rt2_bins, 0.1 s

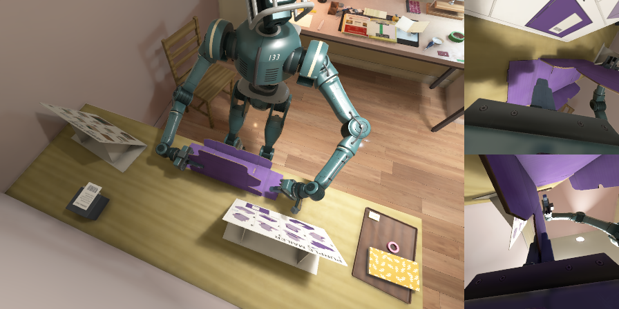R 544 -108 121, 1 100 1, -100 1 -1, 3. L 514 235 62, 0 -71 -70, -1 -70 71, 0. Base. Camera 854 187 1007, -41 -18 -89, -38 93 -2

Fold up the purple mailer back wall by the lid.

0 128 128 128 128 128 128 254 128 128 128 128 128 128 254 128 128 128
